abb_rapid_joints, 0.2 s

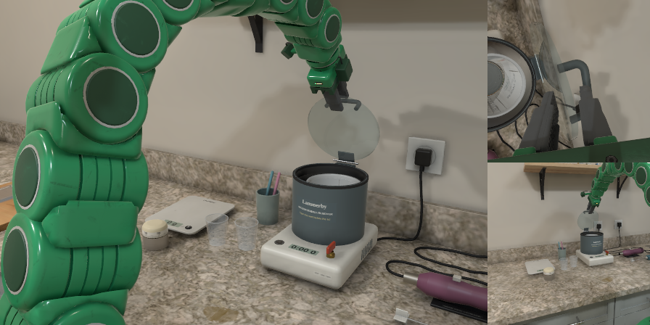R joints 103 6 -7 18 20 16 80, 22 -733 361, -1 -68 -74, 0 -74 68, 26. Camera -352 209 521, 53 -80 -29, -83 -55 -1
MoveAbsJ [102.8,5.6,-6.9,17.9,19.8,16.3,79.7], vmax, fine, tool0;
g_MoveTo 26.3;

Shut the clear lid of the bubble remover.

MoveAbsJ [101.1,4.0,-6.3,20.5,19.8,14.9,77.9], vmax, fine, tool0;
